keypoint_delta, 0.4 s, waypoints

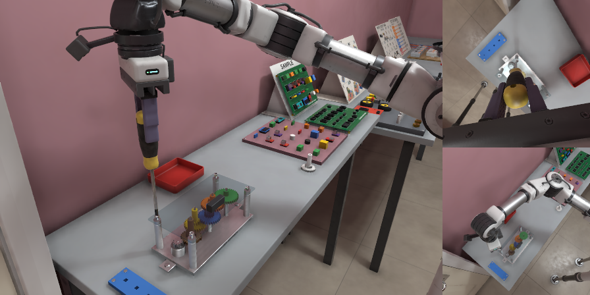R -117 217 502, 0 100 0, -44 0 90, 31. Base. Camera 1275, 0 44 90, 100 -1 0

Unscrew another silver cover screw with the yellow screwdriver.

R499497497460500511542499494 B499500500
